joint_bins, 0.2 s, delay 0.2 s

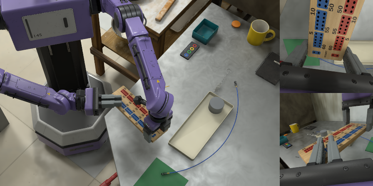R joints 108 11 56 93 104 -35 21, 511 196 161, 20 98 0, 98 -20 0, 12. L joints 126 7 1 48 23 -93 52, 654 306 139, 0 0 -100, -48 88 0, 80. Torso joints 679. Camera 1282 78 1485, -51 13 -85, 24 97 1

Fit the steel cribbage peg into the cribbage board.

135 139 125 141 126 126 129 34 128 128 128 128 128 128 128 189 128
